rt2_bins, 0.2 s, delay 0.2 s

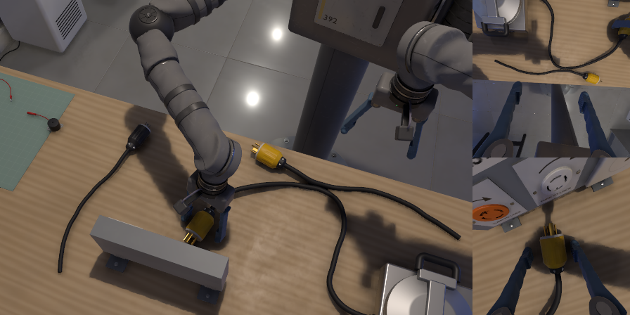R 636 -119 28, 28 -2 -96, -9 -100 0, 83. L 383 162 282, 0 0 -100, 5 -100 0, 124. Camera 933 96 1014, -44 -20 -87, -46 89 2

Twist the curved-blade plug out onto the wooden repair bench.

0 123 128 142 128 128 128 75 128 128 128 128 128 128 0
